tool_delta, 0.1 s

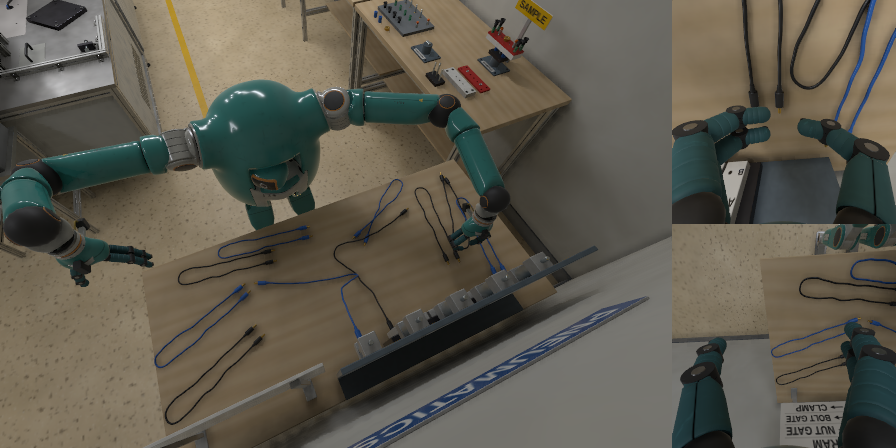R -526 719 246, 0 100 0, 92 0 40, 126, tips 0 -75 146, 12 74 147, -12 74 147. L 441 904 403, 3 99 -13, 98 0 21, 26, tips 0 22 130, 12 -21 131, -12 -21 131. Base. Camera 974, 2 88 47, 100 -2 0

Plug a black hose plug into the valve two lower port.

R500500500 L500500500500500500501t500500500i500499500m500500500 B501472500
